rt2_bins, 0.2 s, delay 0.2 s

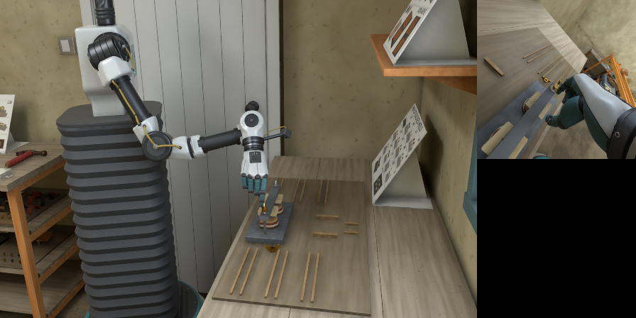R 447 -468 924, 0 0 -100, -9 -100 0, 35, tips 14 14 125, 14 83 125, 7 43 74, -10 40 66, -21 39 60. Base. Camera 262 -1741 1486, 9 94 -32, 99 -11 -4

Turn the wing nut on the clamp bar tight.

0 127 112 127 129 128 139 172 128 128 128 128 128 128 128 128 128 128 128 128 128 128 128 128 128 128
